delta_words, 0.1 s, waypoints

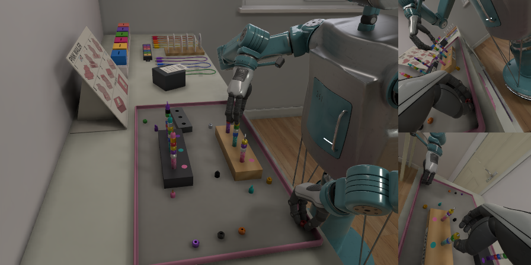R 121 406 730, 0 100 -1, -50 -1 -87, 27, tips 15 26 124, 24 68 125, 7 68 125. L 257 526 454, 0 100 0, 42 0 -91, 8, tips 15 -35 124, 23 -58 125, 6 -58 126. Base. Camera 547, 1 54 84, 100 -3 0

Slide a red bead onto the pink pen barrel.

R left 23 up 25 away 14 tipaway 0 close 1t500500500i500498500m500500500 L right 0 tipaway 0 close 8t501492498i499504499m500504499 B501500500
